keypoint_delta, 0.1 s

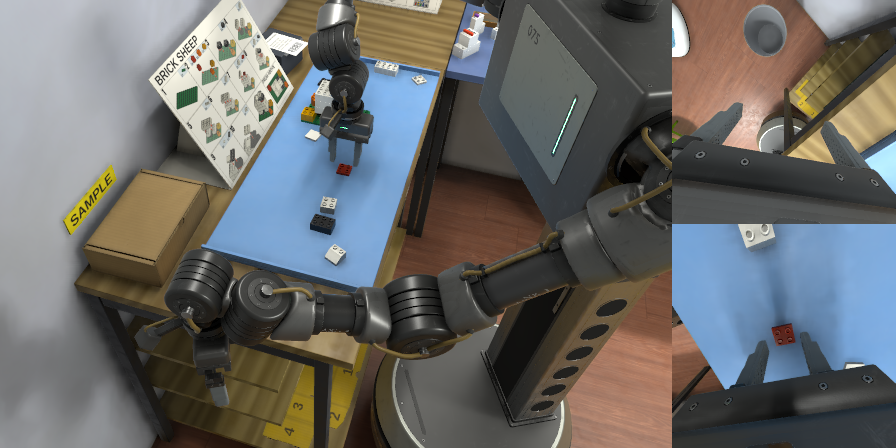R 48 876 990, 0 100 0, -96 0 27, 45. L -157 815 430, 0 100 0, -18 0 98, 110. Base. Camera 927, 2 75 67, 100 -3 0

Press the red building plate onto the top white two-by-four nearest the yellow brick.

R500513499 L500500500 B500500500
